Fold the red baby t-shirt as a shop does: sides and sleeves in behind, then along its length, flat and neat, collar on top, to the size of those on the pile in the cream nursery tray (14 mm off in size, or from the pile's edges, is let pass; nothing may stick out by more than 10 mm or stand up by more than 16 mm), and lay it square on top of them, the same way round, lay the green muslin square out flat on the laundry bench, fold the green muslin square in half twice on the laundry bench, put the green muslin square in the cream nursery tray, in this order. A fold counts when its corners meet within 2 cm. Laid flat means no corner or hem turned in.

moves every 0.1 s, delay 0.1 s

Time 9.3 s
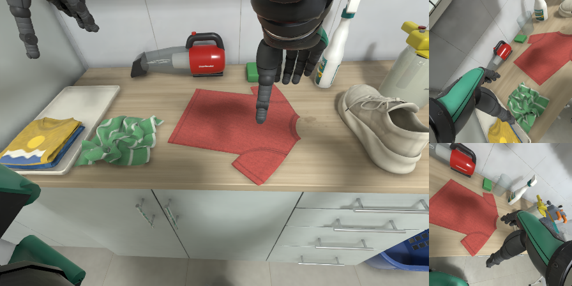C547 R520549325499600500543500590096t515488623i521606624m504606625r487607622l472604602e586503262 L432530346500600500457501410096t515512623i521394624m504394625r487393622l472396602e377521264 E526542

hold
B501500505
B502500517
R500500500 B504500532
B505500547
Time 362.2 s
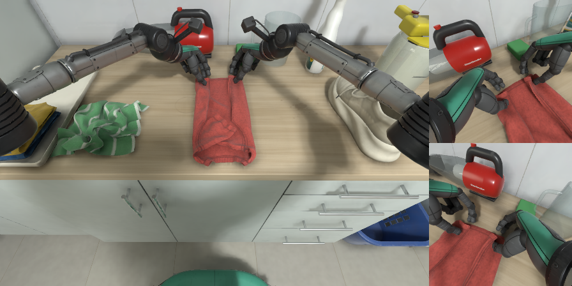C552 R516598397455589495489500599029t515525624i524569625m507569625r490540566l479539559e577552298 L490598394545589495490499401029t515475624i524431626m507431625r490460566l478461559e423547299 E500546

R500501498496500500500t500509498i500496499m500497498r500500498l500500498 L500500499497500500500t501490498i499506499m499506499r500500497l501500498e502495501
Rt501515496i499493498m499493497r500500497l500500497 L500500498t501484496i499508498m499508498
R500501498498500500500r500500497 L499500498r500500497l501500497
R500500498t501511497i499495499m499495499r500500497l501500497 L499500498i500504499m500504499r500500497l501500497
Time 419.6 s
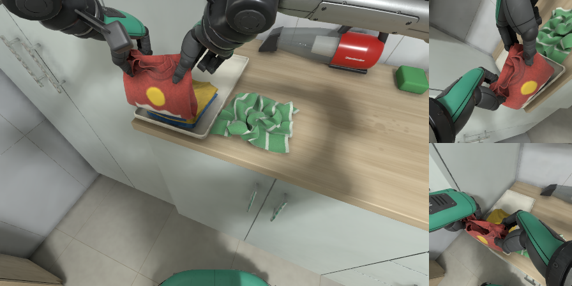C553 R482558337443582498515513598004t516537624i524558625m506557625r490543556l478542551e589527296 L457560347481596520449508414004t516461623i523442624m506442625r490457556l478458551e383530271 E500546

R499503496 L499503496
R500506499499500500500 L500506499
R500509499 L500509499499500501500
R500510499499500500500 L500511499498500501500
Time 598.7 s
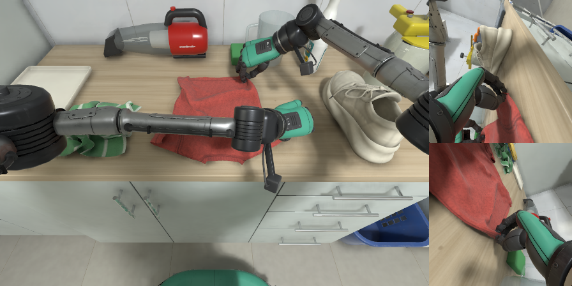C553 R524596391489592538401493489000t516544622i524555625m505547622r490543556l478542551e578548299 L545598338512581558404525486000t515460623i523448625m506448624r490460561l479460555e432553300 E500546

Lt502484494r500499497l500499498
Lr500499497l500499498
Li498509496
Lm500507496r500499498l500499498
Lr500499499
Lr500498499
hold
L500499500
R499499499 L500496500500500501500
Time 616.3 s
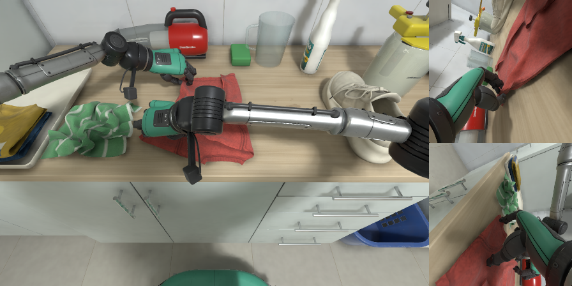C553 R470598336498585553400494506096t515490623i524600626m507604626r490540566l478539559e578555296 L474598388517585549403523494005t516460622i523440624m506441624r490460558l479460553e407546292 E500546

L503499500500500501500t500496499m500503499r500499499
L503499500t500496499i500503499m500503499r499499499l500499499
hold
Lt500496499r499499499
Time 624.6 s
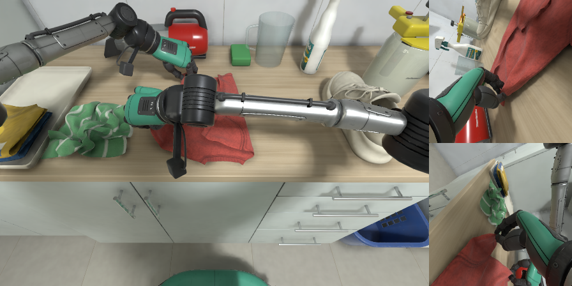C552 R463588336489584554402483506000t517546622i523557625m505550623r490543556l478542551e576552298 L475594389507591540400504509000t516458623i524444625m507445624r490457556l478458551e418540299 E500546

R521487501496495502500 L504496500502498505500
R526487501496495502500 L506496500502498506500
R528490500496495502500 L506496500502498506500
R528493500496494502500 L506497500502498505500
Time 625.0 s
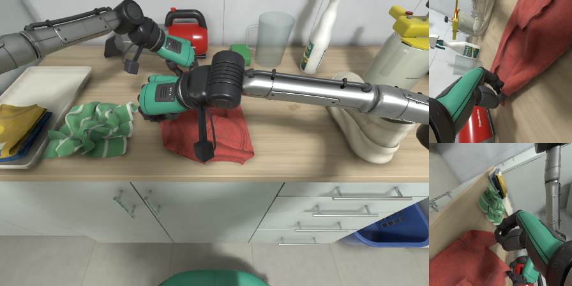C552 R471582336484586549402481500000t517546622i523557625m505550623r490543556l478542551e585547296 L476593390499590543400496506000t516458623i524444625m507445624r490457556l478458551e418536299 E500546

R527496500497494502500 L505498500502498505500
R526500501497495503500 L506499500501499506500
R525503501496495504500 L506501500501499507500
R525505501496495504500 L506501501502499507500
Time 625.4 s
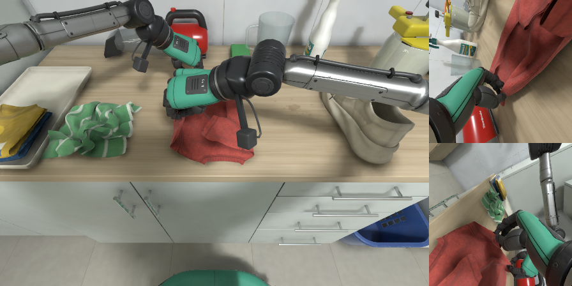C552 R483581336476587543403477493000t516546622i523556625m505550623r490543556l478542551e597544290 L479592390490589545401487503000t516458623i524444625m507445624r490457556l478458551e420533300 E500546

R524506501497495504500 L506500501502499506500t501484493
R522507501497495503500 L506501500501499506500
R520508501497496503500 L505501500501499506500
R518508500497496503500 L505501500502499505500
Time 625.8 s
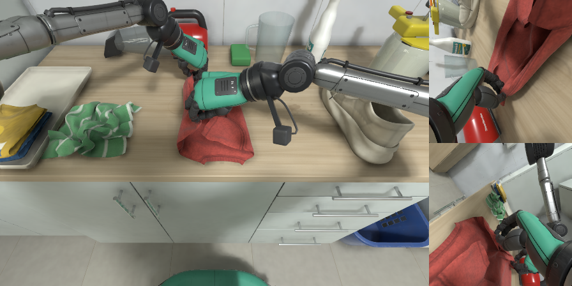C552 R493583336468587537405471487000t516546622i523556625m505550623r490543556l478542551e604546283 L481593390481587546403478501000t516458623i524444625m507445624r490457556l478458551e424531301 E500546

R516508500497496502500 L504502500501499505500
R514508501497497502500e505504493 L504502500501499504500
R512509501498497502500 L504502501501499504500
R511509500498497502500 L503502501500499504500
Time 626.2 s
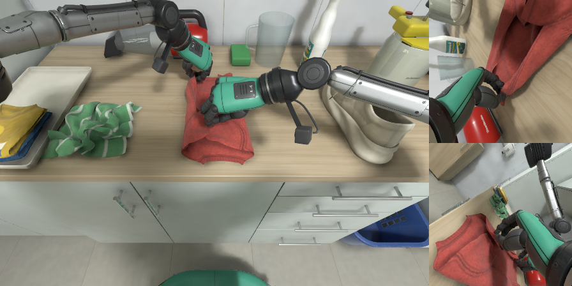C552 R500586336462587531407466483000t516546622i523556625m505550623r490543556l478542551e608549279 L482594390474584547404471499000t516458623i524444625m507445624r490457556l478458551e427529302 E500546

R510509499498498501500 L503502500500499504500
R509508500498498501500 L502502500501499503500
R507508500498498501500 L502502500501499503500e506495501
R506507500499498501500 L502502500500499503500
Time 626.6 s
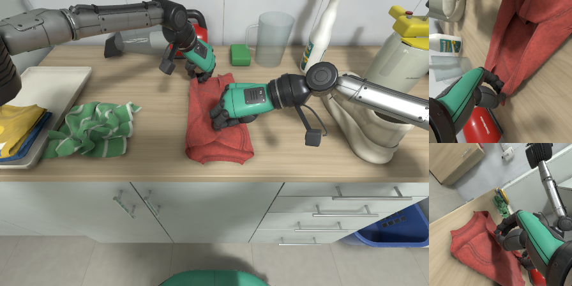C552 R504590336459587527409464480000t516546622i523556625m505550623r490543556l478542551e609552276 L483595391468582547406465497000t516458623i524444625m507445624r490457556l478458551e430529303 E500546

R504505501 L502501500
R502502500
hold
hold
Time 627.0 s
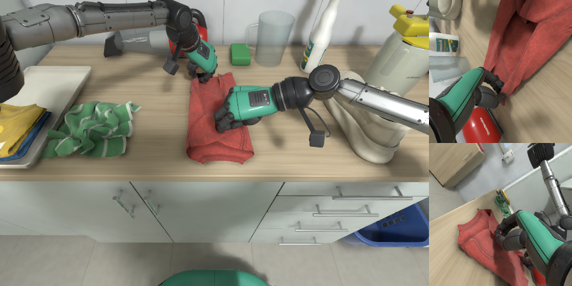C553 R506592336458587526410462479000t516546622i523556625m505550623r490543556l478542551e609553275 L484595391466581547407463496000t516458623i524444625m507445624r490457556l478458551e432527303 E500546

hold
hold
R502500500
R504501500
R505501500
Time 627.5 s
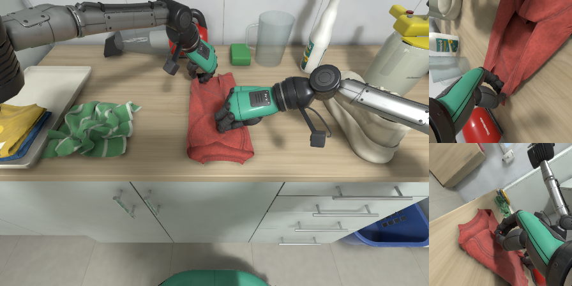C553 R507592336458587526410463479000t516546622i523556625m505550623r490543556l478542551e609553275 L484595391466581547407463496000t516458623i524444625m507445624r490457556l478458551e432527303 E500546

R506501501
R506501501
R506501501
R506501500
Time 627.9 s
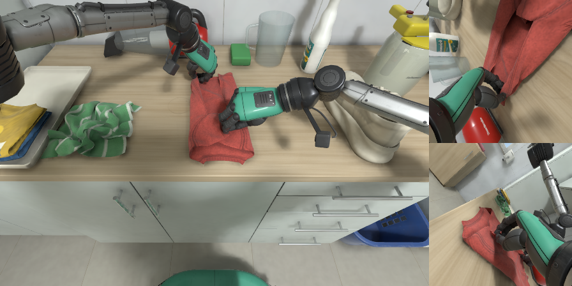C553 R509593336458587526410463479000t516546622i523556625m505550623r490543556l478542551e610554274 L484595391466581547407463496000t516458623i524444625m507445624r490457556l478458551e432527303 E500546

R505501500499500500500
hold
hold
hold
R501499500501500496500t501510496i498491497m500497499l500500501 L500501499500501496500t501486495m499507497r500500501
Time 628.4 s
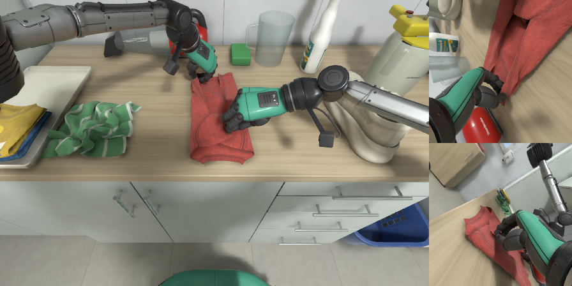C553 R511594336458587525410462479000t516546622i523556625m505550623r490543556l478542551e611554273 L484595391466581547407463496000t516458623i524444625m507445624r490457556l478458551e432527303 E500546

R502499499502501492500t500502499i499495498m500501500r500498503l501499503 L501501499500501492500t500494498i499505499m499503499r500501502l500500502
R501499499502502490500t499494502i500499500m501505502r500499505l501498507 L501501499500500490500t499503501i499500500m499499500r500501505l501503505
R501498499503502490500t499490502i500502500m501508502r500498506l500498505e500485506 L502501499500500488500t499507501i500498500m500497500r500502505l501504506
R502498499503502489500t499489503i500502500l500499503 L502500500501501488500t499507501i500497500m500496500r500501504l501502506
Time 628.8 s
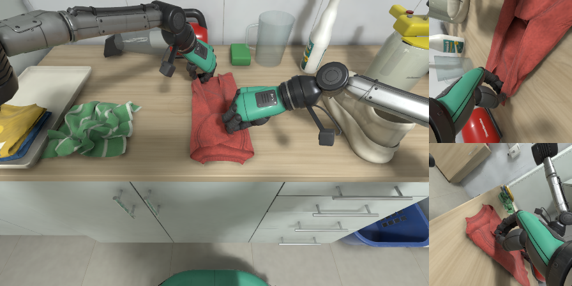C553 R512594336467590528406472480000t516545622i523556625m505552623r490541559l479540554e611551274 L485595390474584547404472497000t516459623i524444625m506445625r490458558l478459553e429529303 E500546

R503499500502501488500t499492502i500503500m500505501r500500502l500500502 L503500499501501488500t499507501i500497500
R503500499502500487500m500503500r500500502 L504500499500500488500t500504500i500497500m500497500r500500502
R503499499503500486500t500498500i500502500m500503500r500500502 L504500500500500488500m500498500r500500502l500500501
R503498500503499485500t500497499i500504500m500504500r500500502l500500501 L504500500500500487500t501502500i500497500m500497500r500500502l500500501
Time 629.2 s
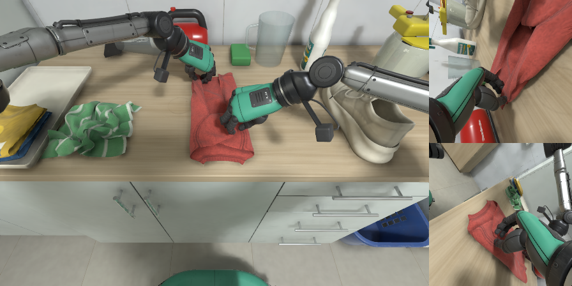C553 R513594336484593532402490481010t515534625i523559625m506559625r490541563l478540558e610545277 L487596390490587548401490498011t514467625i524441625m506441625r490459563l479461559e423534301 E500546

R503498500503498484500t500499499i500502500m500502500r500500502 L505500500500500486500t500502500i500497500m500497500r500500502
R504498500503498484500t500495500i500505500m500505500l501500501 L506499500500500486500t500504500i500496500m500496500
R504498500503498486500i500504500 L506498500500499488500t500503500r500501501
R503495499502499491500 L503495500500499493500r500501501e496503498
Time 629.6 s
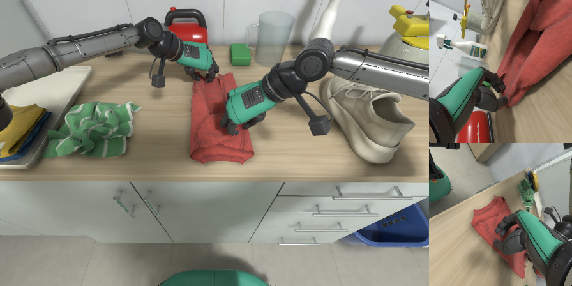C553 R516593336505593536403514479015t515532624i523562625m506563625r490541565l478539559e607541282 L490596390508587548401510498017t515469624i524437625m506437625r490459565l479461560e419541299 E500546

R501491499 L501492499
R501489500 L500489500
R500488500 L500490499
R500488500 L500488500
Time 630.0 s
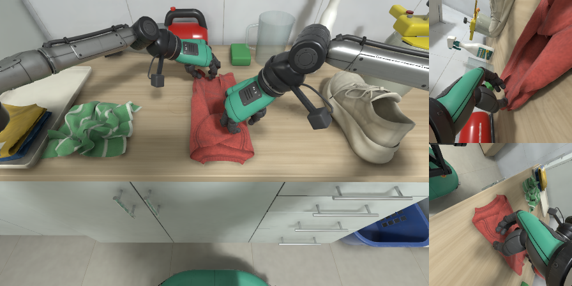C553 R517590336512592538405522478022t515528625i523566625m506566625r490541566l479540559e605539284 L491593390512587549401516497021t515471624i524435625m506435625r490460566l479461560e418541299 E500546

R500489500 L500488500
R500490500e501493500 L500489500
R500491500499502501500t500499500i500501500 L500491500499499500500t500501500i500499500m500499500
R501493502497508503500 L498492499496494500500
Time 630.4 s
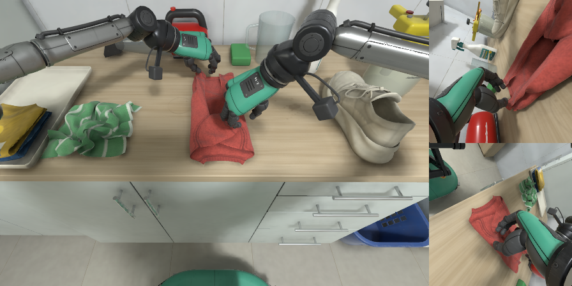C553 R517585337512592538405522478022t515528625i523566625m506566625r490541566l479540559e605537284 L491588390513587549401516497021t515471624i524435625m506435625r490460566l479461560e417539299 E500546

R503494504496513504500m500501500 L496493499493490500500
R504496505496512504500 L494494498493491500500
R504497505496510503500t501499500i500501500m500501500 L493495498494492500500t500501500
R504497505496509503500 L493496497494493500500
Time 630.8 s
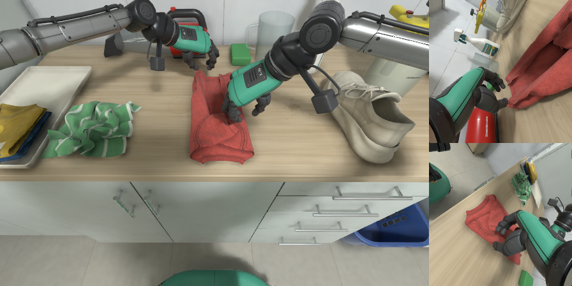C553 R518583338512594531402516492024t514528624i523567625m506566625r490541566l479540559e606536283 L489585390508590542402516485022t515472624i524434625m506434625r490460566l479461560e416534299 E500546

R504497505497509503500t500499500m500501500 L493496497495494499500t500501500i500499500m500499500e497489499
R505497506497509503500t500499500 L492496497495494500500e496489498
R506497507497509503500 L491496497495493500500t500501500i500499500m500499500e495490497
R506498507497509503500 L490497497495493500500i500499500
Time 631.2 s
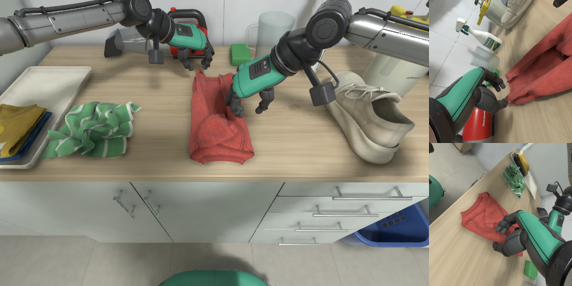C553 R520582340512596524401511505026t515527625i524567625m506567625r490541566l479540559e607536282 L486583388504593536405515474024t515472624i524434625m506434625r490460566l479461560e415530298 E500546

R506498507497509503500t500499500i500501500m500501500 L489495497495493500500t500501500i500499500m500499500
R507498508497509503500 L489497496494493500500
R508498509497509503500t500499500 L489496496494493500500t500501500i500499500m500499500
R508498509496509503500 L488497496494493500500
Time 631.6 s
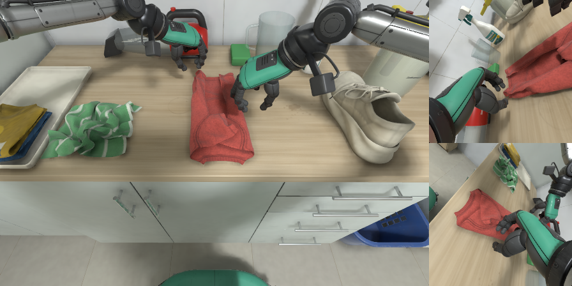C553 R523581343510598518402507518027t515526624i524568625m506568625r490541566l479540559e608536281 L481582387501596528408512462026t514473624i524433625m506433625r490460566l479461560e412527297 E500546

R507498509496510503500t500499500i500501500 L488497496495493500500t501501500m500499500
R507498509497510503500 L489497496495493500500
R507498509497509503500t500499500m500501500 L489497496494493500500t500501500i500499500m500499500
R508498510497509503500 L489497496494493500500t500501500
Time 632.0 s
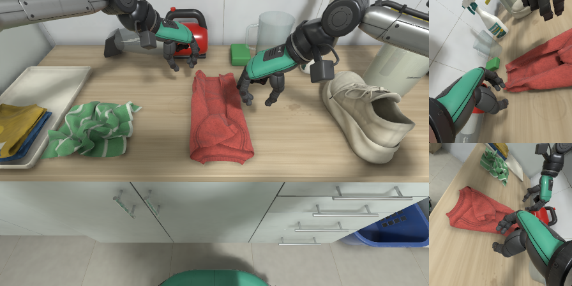C553 R526580347508599511405504532028t515525624i524569625m506568625r490541566l479540559e609536281 L476581385499598520413509452027t515474624i524432625m506432625r490460566l479461560e410524295 E500546

R508499510496510503500 L489497497494493500500t500502500i500499500m500499500
R508499510496510503500 L490498497494493500500i500499500
R507499509497510503500t500499500i500501500m500501500e501497499 L492498498495493500500i500499500m500499500
R506499509497510503500e501497499 L493498498495493500500
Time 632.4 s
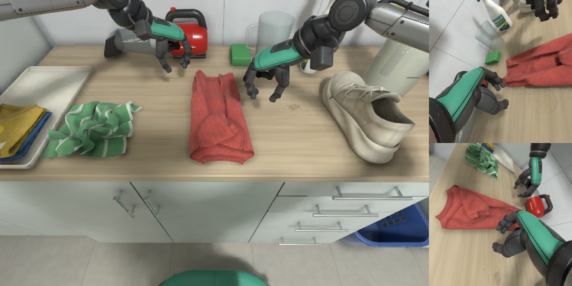C553 R529580351504600504411502545030t515525624i524569625m506569625r490541566l479540559e609537281 L471580383498599511419505442030t515476624i524431625m506431625r490460566l479461560e409522294 E500546

R506499509497509503500e500498500 L493498498494493500500t500501500i500499500m500499500
R505499508497509503500 L495500498494493499500
R505499508497509503500 L497500499495493499500
R504500508497509503500 L498499500496493499500
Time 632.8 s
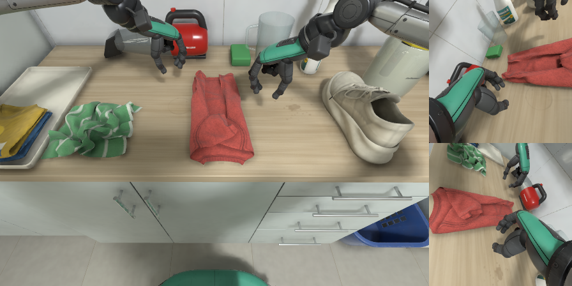C552 R531580355499600499418500558031t515524624i524570625m506570625r490541566l479540559e609536281 L468580382498600502425500433032t515477624i524430625m506430625r490460566l479461560e409521294 E500546

R504499508497509503500t500499500i500501500m500501500 L499499500496493498500i500499500m500499500
R504499510497511505500 L499499500496491496500e499496498
R503500512497514506500 L498500500496488493500
R502500514496514507500 L499500500497487492500
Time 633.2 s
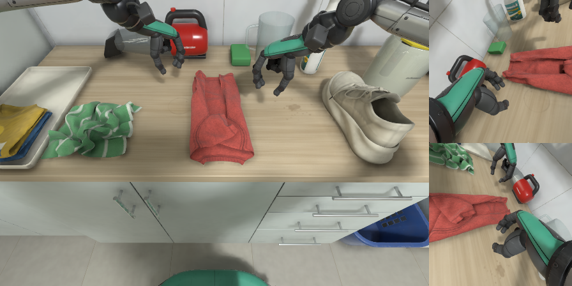C553 R533579359493600495428499569032t515523624i524571625m506571625r490541566l479540559e608536281 L468580382502600496434498425033t515477624i524429625m506429625r490460566l479461560e409519294 E500546

R500500514497514507500t500499500 L499500500497488492500t500501500
R499501514497514506500 L499500500497488492500
R498501514497513506500 L500500500497488493500
R496500514497513506500 L501500500497489493500
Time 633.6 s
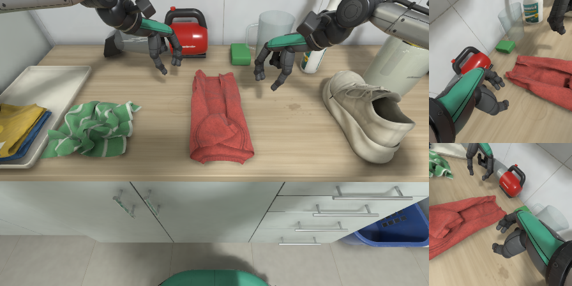C553 R533579365481598492445497583033t514523624i524571625m506571625r490541566l479540559e607537282 L468580381515599493449502414034t515477624i524429625m506429625r490460566l479461560e406519292 E500546

R495500514497512505500t501499500i500501500m500501500e494497506 L502501500497489493500t500501500i500499500m500499500e498496497
R495501513497512505500 L502501500497489493500
R495500513498512505500 L502500500498490494500
R494502511498511505500 L502501499498491494500
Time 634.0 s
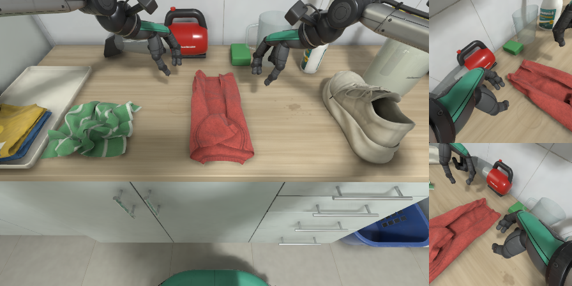C553 R531580371471595491462497592035t515522624i524572625m506572625r490541566l479540559e605537285 L469580382527596492465502406035t515478624i524428625m506428625r490460566l479461560e405518291 E500546

R493501511498510505500 L503501499498491494500
R493501510498509505500 L504502499497492495500
R493501509498508504500 L504501500498492495500
R495501509498508503500 L504501500498493496500
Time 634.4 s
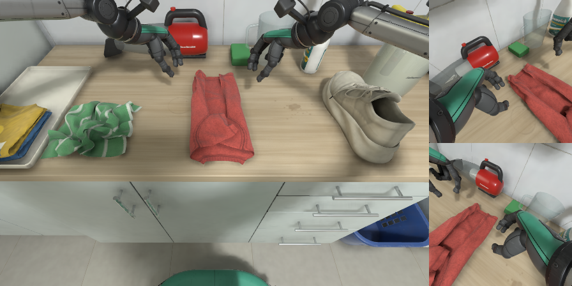C553 R527580376463592493476498597035t515522624i524572625m506572625r490541566l479540559e602538287 L471581381537593493478501402035t515478624i524428625m506428625r490460566l479461560e405517291 E500546

R495500507499507503500 L504501499499494496500
R497500504500504502500
hold
L500499500499500500500
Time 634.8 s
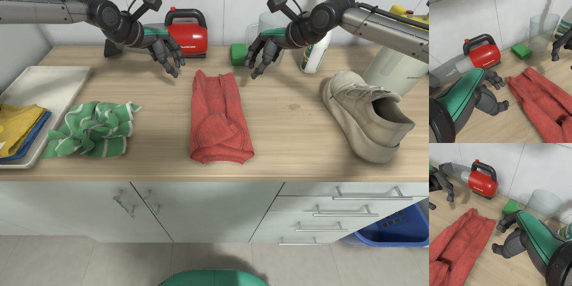C553 R525581379458591494486500599035t515522624i524572625m506572625r490541566l479540559e600538289 L472581381542591495486501401035t515478624i524428625m506428625r490460566l479461560e405516291 E500546

hold
hold
L503505505502500500500
L506511509504500500500t500499500
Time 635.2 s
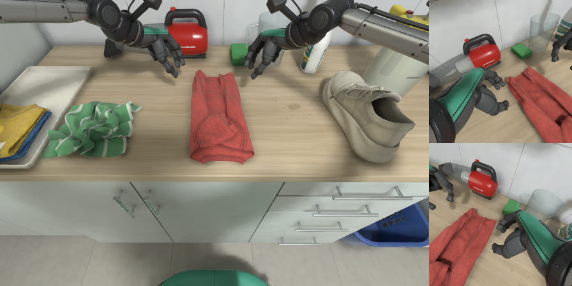C553 R525581379458591494486499599035t515522624i524572625m506572625r490541566l479540559e600538289 L472581381542590494486500401035t515478624i524428625m506428625r490460566l479461560e405516291 E500546

L507513510504499500500i500501500m500501500e510504507
L507512509503499499500e511502507
L507510508503499499500e510502506
L507511505503498500500e506506504
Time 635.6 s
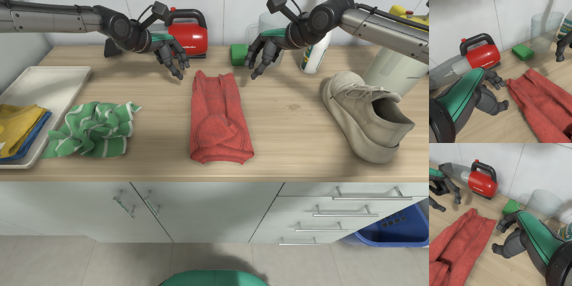C553 R525581379458591495486499599035t515522624i524572625m506572625r490541566l479540559e600538289 L475586386543590499487505401034t515478624i524428625m506428625r490460566l479461560e409518294 E500546

L507510504503498500500e506507505
L508509502
L508511500501498500500
L508509500501496500500e509497504
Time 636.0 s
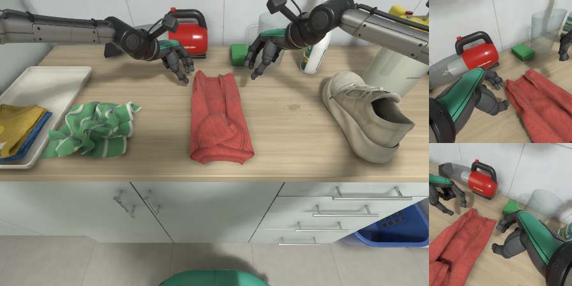C552 R525581379458591495486499599035t515522624i524572625m506572625r490541566l479540559e600538289 L478591388543590503489508401034t515477624i524429625m506429625r490460566l479461560e412521296 E500546

L508508500500497500500e508501504
L508507499500498500500e506502503
L508504499e505503503
L508503500e504504502
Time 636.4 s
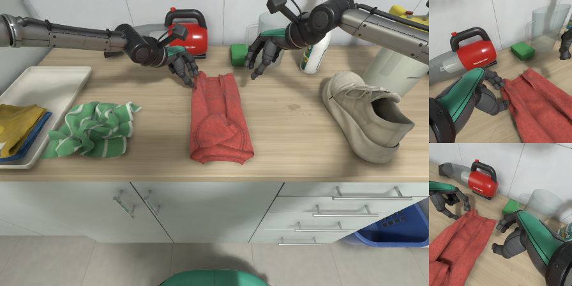C553 R525581379458591495486499599035t515522624i524572625m506572625r490541566l479540559e600538289 L482594388543590505493509401034t515477624i524429625m506429625r490460566l479461560e415520297 E500546

L507500501e503504502
L507501499500501500500e500507501
L507501500e500508501
L507500500500501500500e502507502
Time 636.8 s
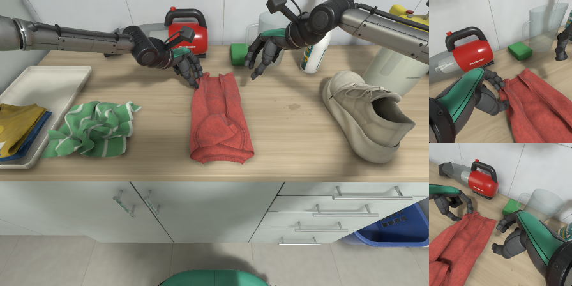C553 R525581379458591494486499599035t515522624i524572625m506572625r490541566l479540559e600538289 L485595388543590505493509401034t515477624i524429625m506429625r490460566l479461560e416522298 E500546

L507501500500501500500e504504502
L507501500500501500500
L508501499
L508500500499501500500
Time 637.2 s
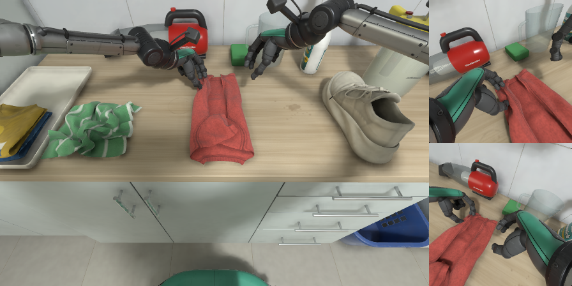C552 R525581379458591495486499599035t515522624i524572625m506572625r490541566l479540559e600538289 L488596388543590504492509401034t515477624i524429625m506429625r490460566l479461560e418525299 E500546

L507500501
L507501500500501500500
L507501499500501500500
L506501500499501500500
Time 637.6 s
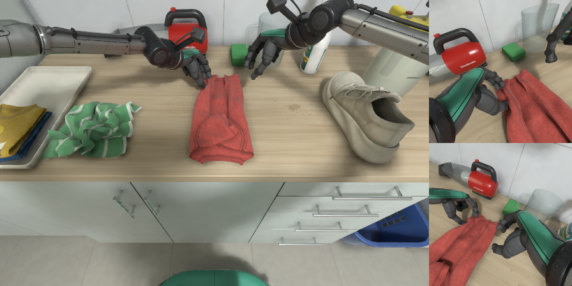C553 R525581379458591494486499599035t515522624i524572625m506572625r490541566l479540559e600538289 L491596388543590503490508401034t515477624i524429625m506429625r490460566l479461560e420526300 E500546

L506501500
L506501500500501500500
L506500500
L506500500500501500500
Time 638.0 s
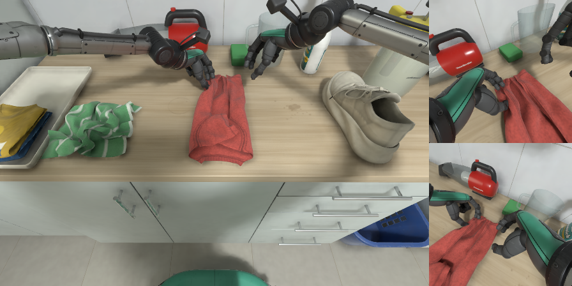C552 R525581379458591495486499599035t515522624i524572625m506572625r490541566l479540559e600538289 L494597388543590502489507401033t515477624i524429625m506429625r490460566l479461560e422527301 E500546

hold
hold
hold
R496503503501499501500t500499500i500501500m500501500 L498497501496503500500t501501501i500499500m500499501
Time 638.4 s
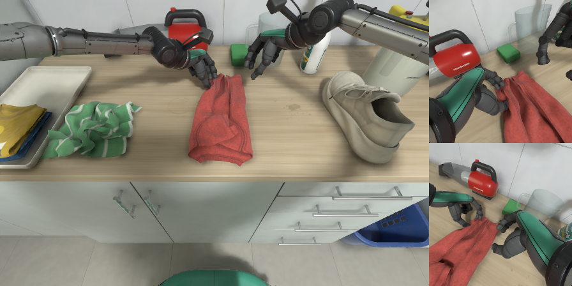C552 R525581379458591495486499599035t515522624i524572625m506572625r490541566l479540559e600538289 L496597388542591501488507401033t515477624i524429625m506429625r490460566l479461560e422527301 E500546

R493507506502498502500 L497494502493507499500t501503501i500498500m500497501
R491509508503498503500 L497494501493508499500t500503500
R492508507503498503500 L497495500494506499500i500498500m500498500
R492507506502498503500 L498495499496503499500t500502499i500498500m500498499
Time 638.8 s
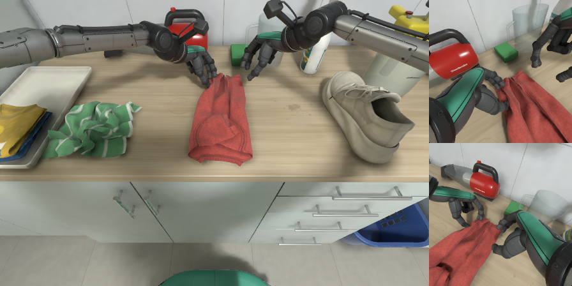C553 R523583382456590496484496599037t515521624i524573625m506573625r490541566l479540559e598541290 L495595388543590491480499402037t515480625i524427625m506427626r490460566l479461560e422532301 E500546

R493508505502498502500 L499496498497501500500
R494508504502498502500 L499498497499499500500t500504500i500496500m500496500
R494507504502499502500t500499500i500501500m500501500 L500499496500497500500t500503500i500497500m500497500
R494508504501499502500 L500500495500496500500t500507500i500493500m500494500
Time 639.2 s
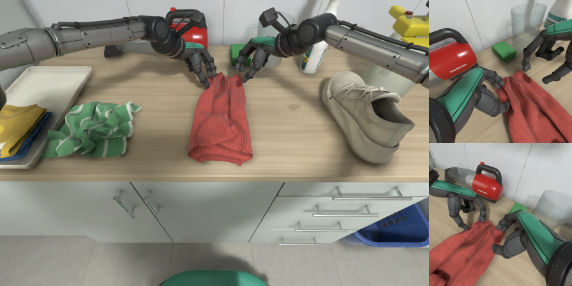C552 R519587384453588497480493598037t515521624i524573625m506573625r490541566l479540559e595544291 L494594387543589486478495403042t515482624i524425625m506425625r490460566l479461560e423533301 E500546

R495507503501499501500 L501500495500495500500t500502500i500498500m500498500
R496507502 L501500495500495500500t500507500i500494500m500493500
R498507501501500501500 L500500495500496500500t500502500i500498500m500498500
R498507500 L500500495500497500500t500507500i500493500m500493500
